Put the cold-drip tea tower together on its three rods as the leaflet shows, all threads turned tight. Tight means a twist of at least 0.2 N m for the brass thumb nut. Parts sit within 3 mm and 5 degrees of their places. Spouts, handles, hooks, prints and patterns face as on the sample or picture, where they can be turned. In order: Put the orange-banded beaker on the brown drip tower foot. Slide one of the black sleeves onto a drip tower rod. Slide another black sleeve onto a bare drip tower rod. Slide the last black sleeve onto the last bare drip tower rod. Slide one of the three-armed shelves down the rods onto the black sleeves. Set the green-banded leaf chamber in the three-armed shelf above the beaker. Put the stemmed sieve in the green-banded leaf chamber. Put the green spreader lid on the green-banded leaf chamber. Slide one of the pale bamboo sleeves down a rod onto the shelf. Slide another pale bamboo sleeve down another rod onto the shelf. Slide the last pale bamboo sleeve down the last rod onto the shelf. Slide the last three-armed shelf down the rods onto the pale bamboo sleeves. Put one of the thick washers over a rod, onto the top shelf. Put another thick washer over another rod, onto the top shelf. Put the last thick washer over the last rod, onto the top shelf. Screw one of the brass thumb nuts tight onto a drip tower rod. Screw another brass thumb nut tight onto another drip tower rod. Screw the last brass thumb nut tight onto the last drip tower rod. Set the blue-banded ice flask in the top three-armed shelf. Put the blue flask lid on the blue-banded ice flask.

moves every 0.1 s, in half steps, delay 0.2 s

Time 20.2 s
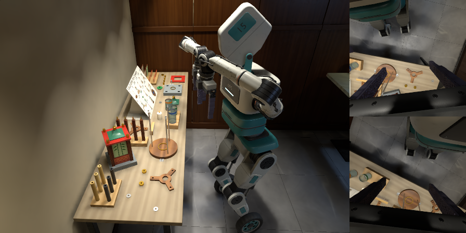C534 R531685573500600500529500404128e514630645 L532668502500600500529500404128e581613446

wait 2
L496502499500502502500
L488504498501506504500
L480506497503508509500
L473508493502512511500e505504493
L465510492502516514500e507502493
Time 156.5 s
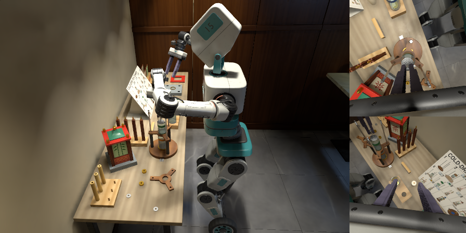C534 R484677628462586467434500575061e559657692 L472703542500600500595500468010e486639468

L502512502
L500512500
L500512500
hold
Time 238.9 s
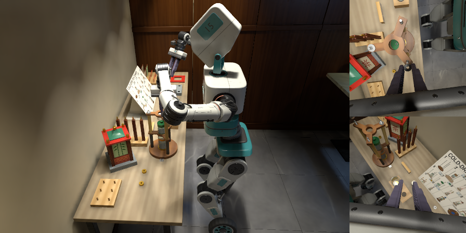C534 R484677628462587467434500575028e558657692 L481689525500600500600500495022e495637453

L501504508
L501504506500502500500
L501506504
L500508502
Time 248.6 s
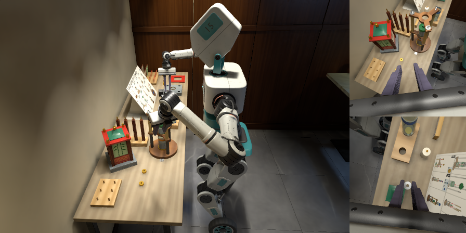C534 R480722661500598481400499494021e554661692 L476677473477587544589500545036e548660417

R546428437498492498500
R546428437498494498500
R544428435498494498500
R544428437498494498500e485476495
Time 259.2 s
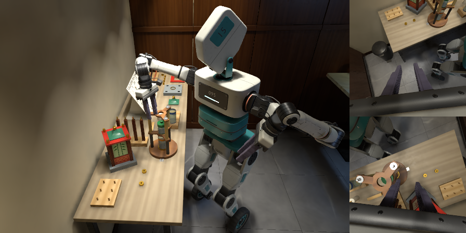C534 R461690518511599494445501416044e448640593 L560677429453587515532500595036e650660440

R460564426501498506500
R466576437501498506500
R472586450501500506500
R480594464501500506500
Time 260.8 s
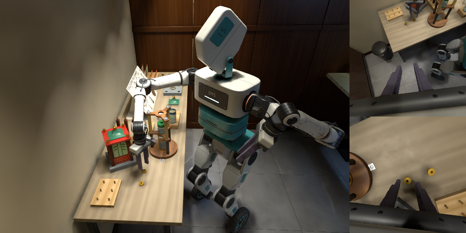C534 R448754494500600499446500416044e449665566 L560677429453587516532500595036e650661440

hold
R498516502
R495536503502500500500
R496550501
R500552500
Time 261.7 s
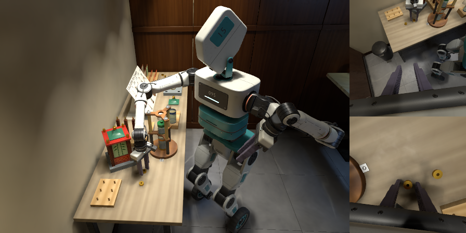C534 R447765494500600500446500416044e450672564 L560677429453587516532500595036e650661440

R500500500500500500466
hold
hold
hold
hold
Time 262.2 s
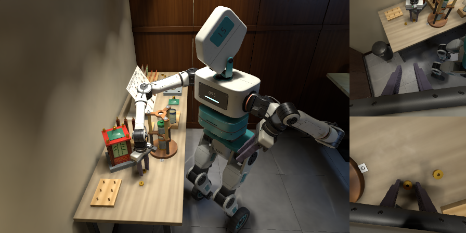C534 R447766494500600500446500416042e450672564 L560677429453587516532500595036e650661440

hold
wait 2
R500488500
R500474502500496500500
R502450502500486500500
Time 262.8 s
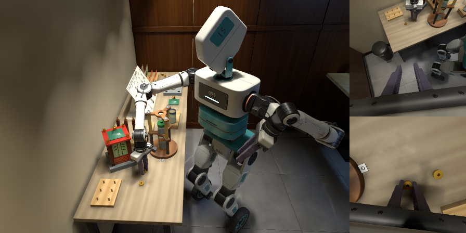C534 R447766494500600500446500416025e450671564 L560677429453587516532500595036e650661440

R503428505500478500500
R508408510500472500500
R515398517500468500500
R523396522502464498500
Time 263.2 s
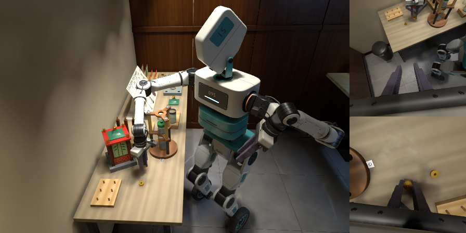C534 R448753495499600500457500410025e448664568 L560677429453587516532500595036e650661440

R529400529502464498500e497444530
R534404536502466500500
R539408541502466500500
R545412546502466498500
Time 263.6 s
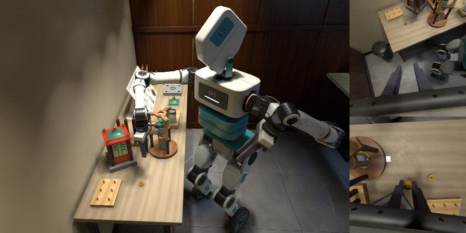C534 R453731500499600500482500402025e447652576 L560677429453587516532500595036e650660440

R546414549502466498500
R548414549500466498500
R548414549500466498500
R548414549502468498500
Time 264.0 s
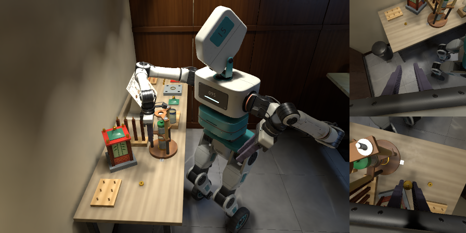C534 R463711510499600500508500400025e447644585 L560677429453587516532500595036e650661440

R546418549502468498500e511462528
R541428544502470498500
R534442536502476498500
R523474522502480498500
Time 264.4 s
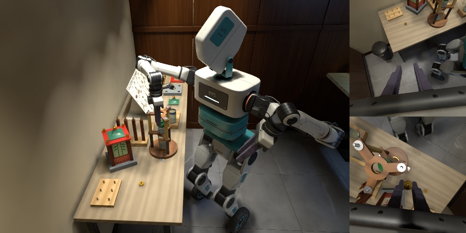C534 R473693521499600499532500405025e449637592 L560677429453587516532500595036e650660440

R512502510500484500500
R506510503
R502504500500498498500
hold
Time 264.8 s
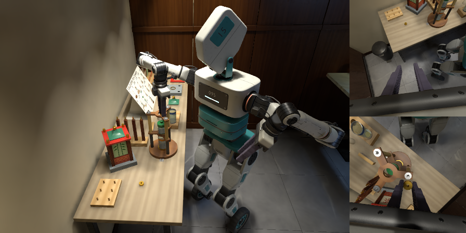C534 R477689526499600500545500411025e449636594 L560677429453587516532500595036e650660440

R500500500500500500500
hold
hold
hold
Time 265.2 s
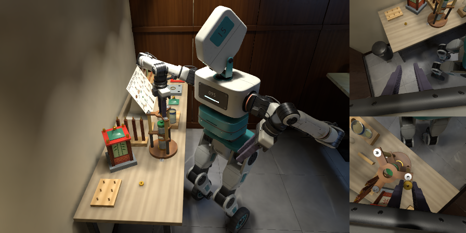C534 R477689526500600500545500411025e449636594 L560677429453587516532500595036e650660440

R504500501
R508500503
R509502506
R509502506
R509502506
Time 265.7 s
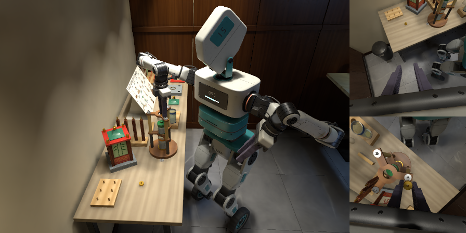C534 R478689526500600500545500411025e449636594 L560677429453587516532500595036e650660440

R510504504
R508504503
R506506503
R504508503
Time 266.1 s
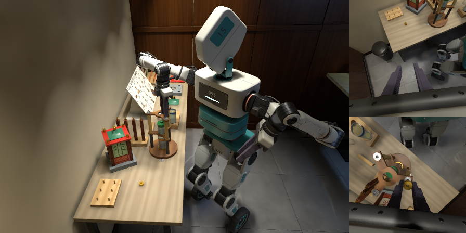C534 R480690527500600500545500411025e449636594 L560677429453587516532500595036e650660440

R500510500
R500510500
R500512500
R500512500
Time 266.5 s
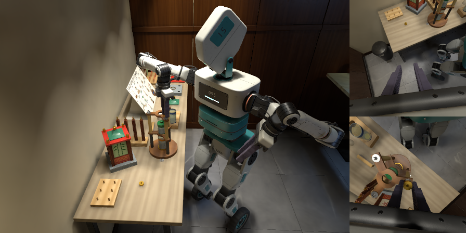C534 R481692527500600500545500411025e449637594 L560677429453587516532500595036e650660440

R500510500
R500506500
hold
hold
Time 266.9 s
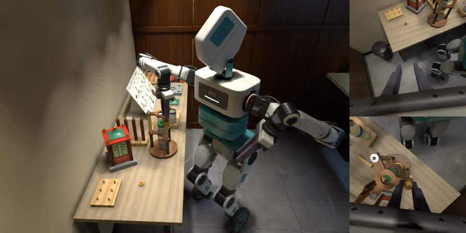C534 R481694528500600500545500411025e449638594 L560677429453587516532500595036e650660440

R500504500500546500504e505488505
R500504500500592500500
R500504500500610500500
R500504500500612500500e509478506
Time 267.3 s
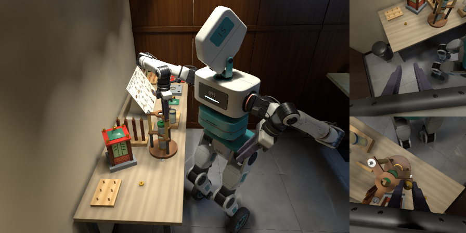C534 R481694528500600500514500401024e449636595 L560677429453587516532500595036e650661440

R500504500500612500500
R500504500500612500500
R500504500500612500500e509478506
R500504500500612500500
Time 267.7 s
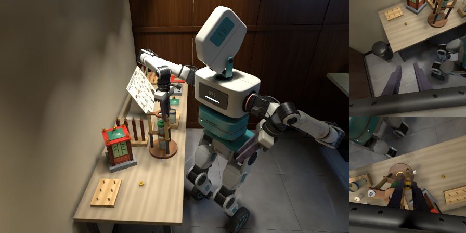C534 R481694527500600500436500423024e451632596 L560677429453587516532500595036e650661440

R500504500500612500500
R500504500500612500500e513476506
R500504500500612500500
R502504500500610500500
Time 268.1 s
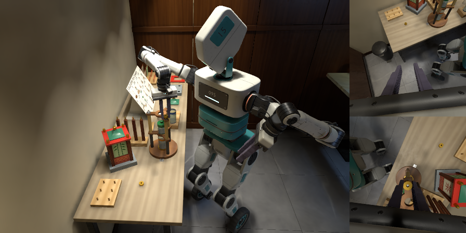C534 R481694527500600500400500497024e454627597 L560677429453587516532500595036e650660440

R502504500500610500500e515476505
R502504500500612500500
R502504500500612500500
R502504500500612500500e520472503
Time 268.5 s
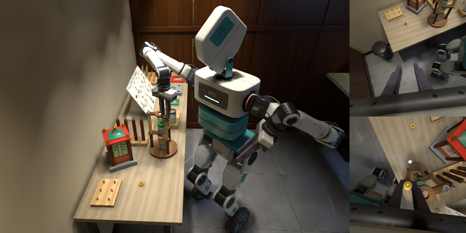C534 R481694527500600500430500572024e457622599 L560677429453587516532500595036e650661440

R502504500500612500500
R502504500500610500500
R502504500500610500500e524468500
R502504500500604500512
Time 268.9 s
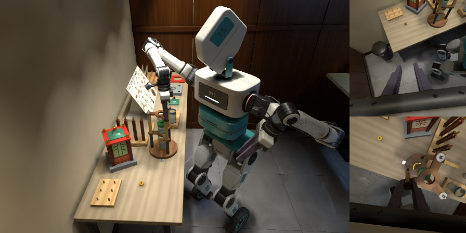C534 R480694527500600500506500600024e461616599 L560677429453587516532500595036e650661440

R502504500500566500500
R502504500500524500500
hold
hold
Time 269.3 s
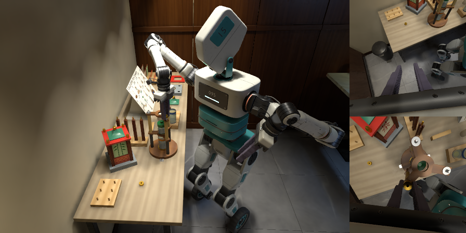C534 R481694528500600500553500585036e464612600 L560677429453587516532500595036e650660440

hold
R500500498500454500500
R500500498500408500500
R498500500500390500500e478528500
R498500502500390500500
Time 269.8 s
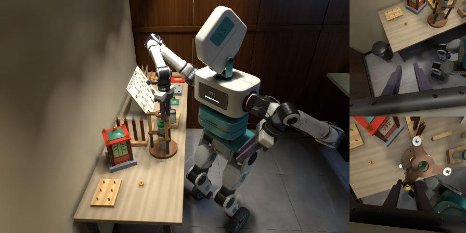C534 R481694527500600500532500595036e462615599 L560677429453587516532500595036e650660440

R500500500500390500500
R500500500500390500500e482526497
R500500500500390500500
R500500500500390500500
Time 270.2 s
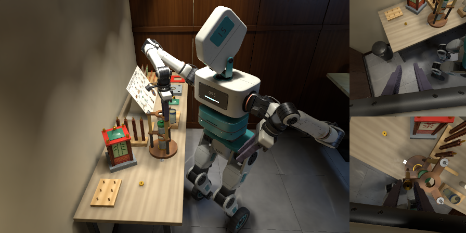C534 R481694527500600500451500587036e457621599 L560677429453587516532500595036e650661440

R500500500500390500500e487522496
R500500500500390498500
R500500500500390500500
R500500500500390500500e489520494
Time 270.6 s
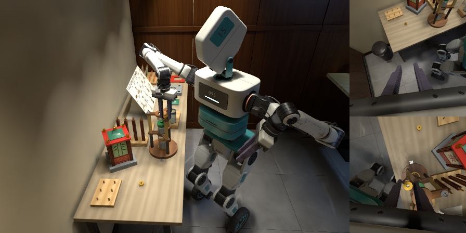C534 R481694527500600500403500523036e454626598 L560677429453587516532500595036e650661440

R500500500500390500500
R500500500500390500500
R500502500500390500500e491520494
R500502500500390500500
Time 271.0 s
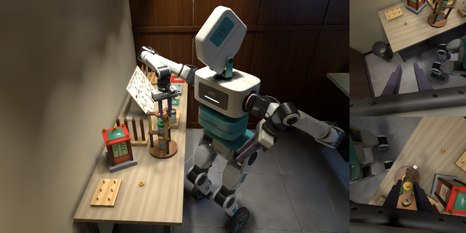C534 R481694527500600500418500443036e451631596 L560677429453587516532500595036e650660440

R500500500500388500500
R500500500502388500500e493516493
R500500500500390500500
R500500500500390500500
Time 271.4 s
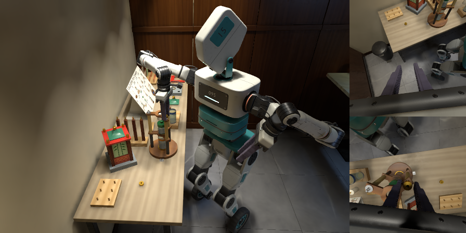C534 R481694527500600500487500401036e450636595 L560677429453587516532500595036e650661440

R500500500500390500500e493518493
R500500500500390500500
R500500500500390500500
R500502500500390500500e495516493
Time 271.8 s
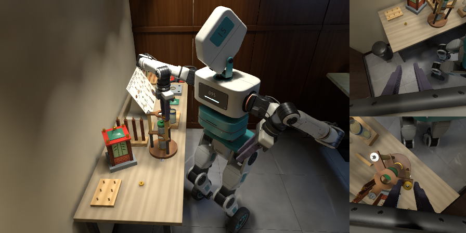C534 R481694527500600500565500424036e448640594 L560677429453587516532500595036e650660440

R500500500500390500500
R500500500500398502500
R500500500500436502500
R500500500500476500500
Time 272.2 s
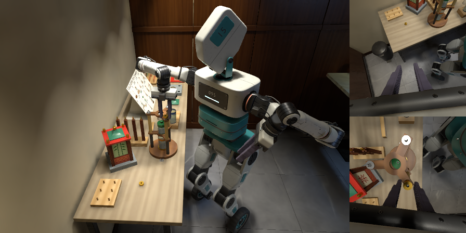C534 R481694528500600499600500496036e447644593 L560677429453587516532500595036e650660440

R500500500
R500500500500502500483
hold
hold
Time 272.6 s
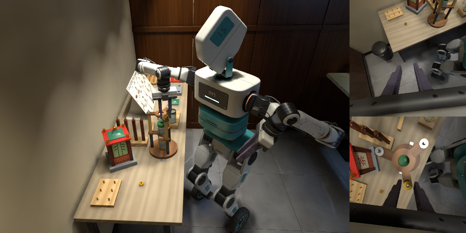C534 R481694527500600499599500515036e447645592 L560677429453587516532500595036e650660440

hold
hold
hold
hold
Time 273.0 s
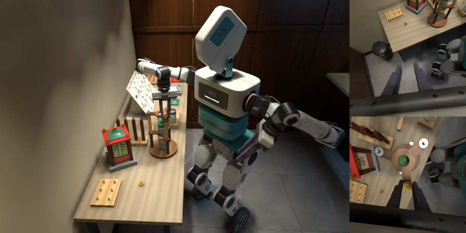C534 R481694527500600499599500515025e447645592 L560677429453587516532500595036e650660440

R500500500500500500493
hold
R500500500500500500504
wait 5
R500500500500546500500e506484503
R500500500500592500500
R500500500500608500500
R500500500500610500500
R500500500500610500500e507478505
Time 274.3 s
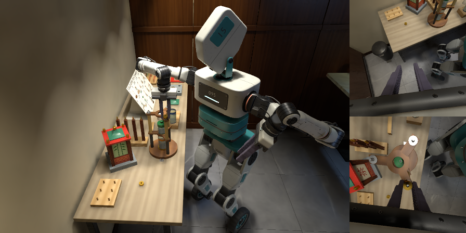C534 R481694527500600499596500471025e447642593 L560677429453587516532500595036e650661440

R500500500500610500500
R502500500500610500500
R502500500500610500500e507478505
R502500500500612498500
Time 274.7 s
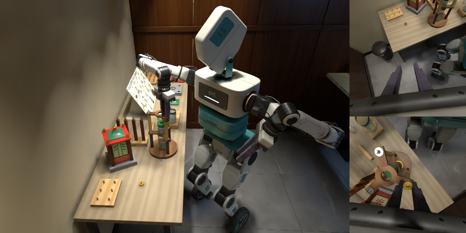C534 R481694527499600500543500410025e449638595 L560677429453587516532500595036e650661440

R502500500500612498500e509478508
R500500500500610500500
R500500500500610500500
R500500500500610500500e511478506
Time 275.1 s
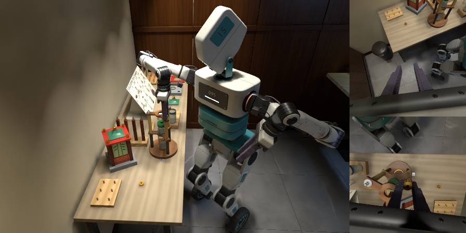C534 R481694527500600500462500408024e451633596 L560677429453587516532500595036e650660440

R500500500500610500500
R500500500500610500500
R500500500500610500500e511476506
R500500500500610500500
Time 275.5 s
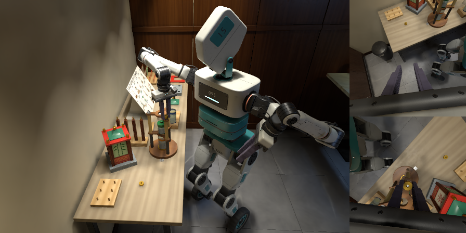C534 R481694527500600500406500466024e453629597 L560677429453587516532500595036e650661440

R502500500500612500500
R502500500500612500500e515476505
R502500500500610500500
R502500500500610500500e520472503
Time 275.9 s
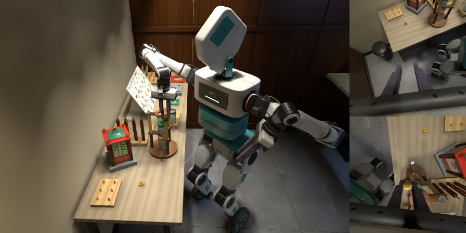C534 R481694527500600500412500547024e456623598 L560677429453587516532500595036e650660440

R502500500500610500500
R502500500500610500500
R502500500500610500500e522472502
R502500500500610500500
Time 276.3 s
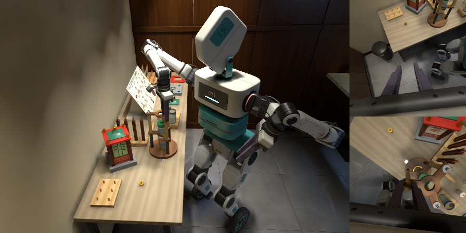C534 R480694527500600500476500597024e460618599 L560677429453587516532500595036e650661440

R502500500500610500500
R502500498500610500500e529466499
R502500498500602500512
R502500498500564500500
